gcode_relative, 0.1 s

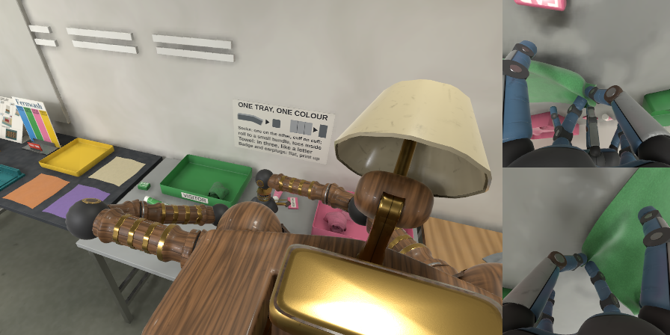R 581 373 858, -3 1 -100, -90 43 3, 2, tips 0 -12 179, 119 0 176, 0 10 179, -116 0 177. L 441 416 892, 40 -13 -91, -32 91 -27, 1, tips 0 10 179, 115 0 177, -1 -11 180, -116 0 177. Base. Camera -325 87 1908, 75 28 -60, 35 -94 -1

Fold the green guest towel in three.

T1 G91 G1 X0.9 Y-4.1 Z13.7 A0.2 B0.7 C-0.9 S0.0
T1 M100 (index) -1.4 0.0 0.5
T2 G91 G1 X0.4 Y0.0 Z4.9 A0.4 B0.1 C-1.4 S0.0
